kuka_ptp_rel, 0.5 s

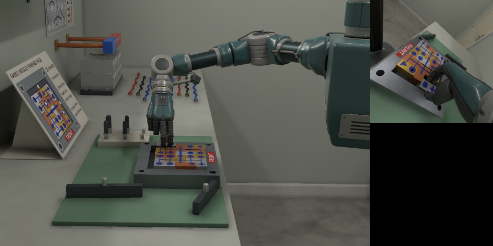R joints 87 51 -99 77 128 -75 -88, 536 -201 920, -1 0 -100, -26 96 0, 26, tips 15 25 124, 24 66 125, 6 66 126, -10 43 56, -22 42 51. Torso joints 697. Base. Camera 162 1100 1382, 23 -93 -29, -97 -25 2

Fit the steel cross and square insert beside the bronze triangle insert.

PTP_REL {A1 -6.98, A2 -0.22, A3 5.02, A4 -8.79, A5 14.63, A6 -5.14, A7 -10.13}
GRIP(32.8)
SET_thumb({thumb_x 0.0, thumb_y -2.5, thumb_z -0.5})
SET_index({index_x -0.1, index_y 2.2, index_z 0.0})
SET_middle({middle_x 0.1, middle_y 2.8, middle_z 0.0})
SET_ring({ring_x 0.1, ring_y -1.2, ring_z 2.1})
